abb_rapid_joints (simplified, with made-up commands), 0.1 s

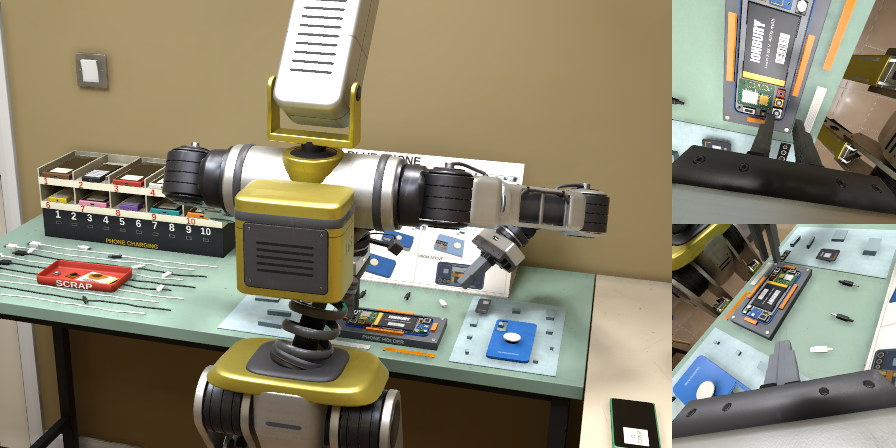R joints 70 52 -90 74 -49 88 -112, 403 -226 78, -45 62 -64, 81 58 0, 0. L joints 63 12 -90 119 -116 97 14, 255 -19 59, 1 0 -100, -100 4 -1, 26. Torso joints 418. Base. Camera -1453 -405 871, 91 22 -34, 24 -97 1
T_ROB_R: MoveAbsJ [70.3,51.9,-90.1,73.7,-49.2,87.6,-111.8], v10, fine, tool0;
T_ROB_R: g_MoveTo 0.0;
T_ROB_L: MoveAbsJ [63.4,11.5,-90.3,118.8,-116.1,97.3,13.5], v10, fine, tool0;
T_ROB_L: g_MoveTo 26.0;
Set_torso [418.4];
Set_base [0.0,0.0,0.0];

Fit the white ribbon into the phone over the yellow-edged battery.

T_ROB_L: MoveAbsJ [61.5,10.0,-92.7,122.9,-118.2,98.7,19.3], v200, fine, tool0;
Set_base [-0.1,0.0,0.0];
